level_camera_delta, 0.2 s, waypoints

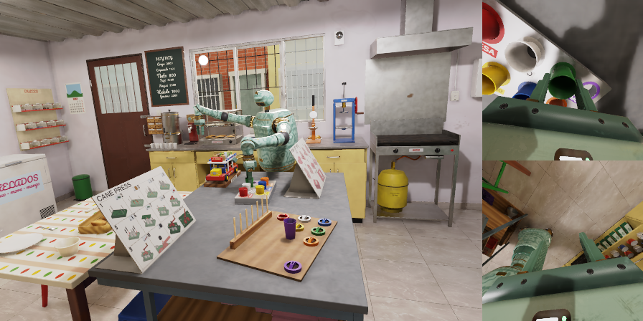R -372 288 2526, 0 100 0, -62 1 78, 63. L 16 478 1635, -1 100 1, -15 -1 99, 46. Base. Camera 1413, -1 21 98, 100 7 0

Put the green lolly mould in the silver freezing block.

R500500500 L501511500500500500498 B500500500
